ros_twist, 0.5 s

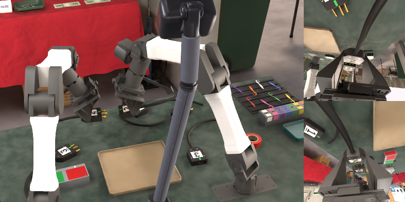R 425 -48 917, 9 38 -92, -99 12 -5, 55. L 447 111 905, -5 -53 -85, 99 -12 2, 55. Camera -820 284 1767, 80 -26 -54, -31 -95 0

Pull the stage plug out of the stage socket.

right_twist: {linear: {x: 0.013, y: 0.083, z: -0.012}, angular: {x: 0.13, y: -0.03, z: -0.51}}
right_gripper: {position: 0.045}
left_twist: {linear: {x: -0.119, y: 0.128, z: 0.057}, angular: {x: -0.01, y: 0.01, z: 0.24}}
left_gripper: {position: 0.045}
